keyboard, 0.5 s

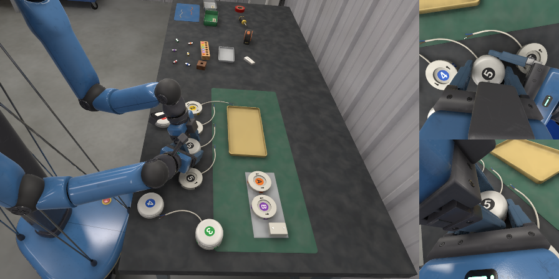R -14 711 561, 38 50 78, 90 0 -44, 75. L -7 696 564, 32 94 -12, -33 0 -94, 73. Camera 729, 6 76 65, 100 -8 0

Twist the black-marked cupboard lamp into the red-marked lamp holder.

R> r1 x4 L> f2 e4 x10
